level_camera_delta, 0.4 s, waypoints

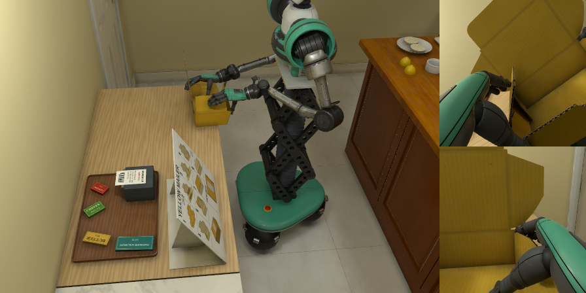R -108 1206 1766, -50 59 -63, -85 -47 23, 96, tips 20 -13 123, 21 98 126, 4 106 126, -13 107 122, -28 105 102. L 9 1157 1585, -55 83 -5, 83 55 4, 96, tips 15 15 122, 20 -107 124, 4 -106 125, -13 -107 122, -28 -103 103. Base. Camera 2126, 0 66 75, 100 0 0

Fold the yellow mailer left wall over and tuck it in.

R500515497502499503499t482493495i501492502m500499500r500500500l500500500 L484512506494516478494t501494502i502502501m500500500r500500500l500499499 B500500500
